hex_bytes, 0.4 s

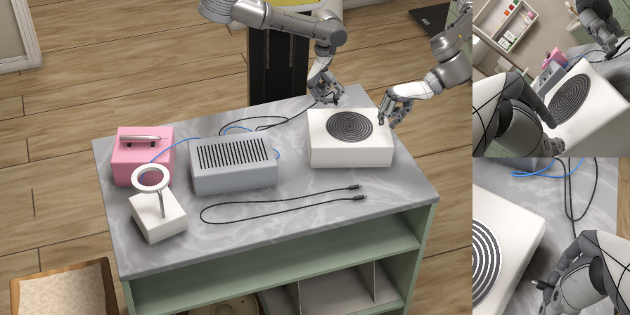R 264 1263 1560, 60 76 -24, -79 62 -1, 0, tips 18 40 122, 19 61 124, 7 49 67, -11 46 60. L 391 1226 1412, -34 91 -23, 93 36 5, 6, tips 16 -34 134, 17 -66 135, 7 -47 80, -11 -43 71. Base. Camera 1338, -2 69 72, 100 3 0

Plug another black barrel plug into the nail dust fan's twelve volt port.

7BA90A92B802826820FFD80083F7E680D7CC7E68008008008008008008328F38497E98117F8F03800800800800800800800800800800800800800800800
